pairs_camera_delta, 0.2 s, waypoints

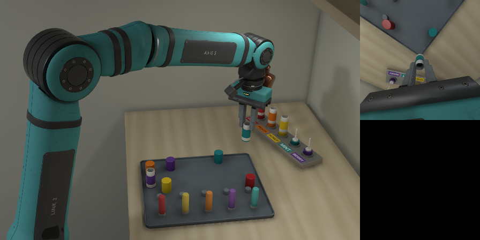R 194 11 1358, -1 86 51, -83 -29 48, 21. Camera 823, 0 -86 -51

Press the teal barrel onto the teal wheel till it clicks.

position x=+71 y=-21 z=+14 rotation rx=-0.1 ry=-2.4 rz=-1.9 grip=-5
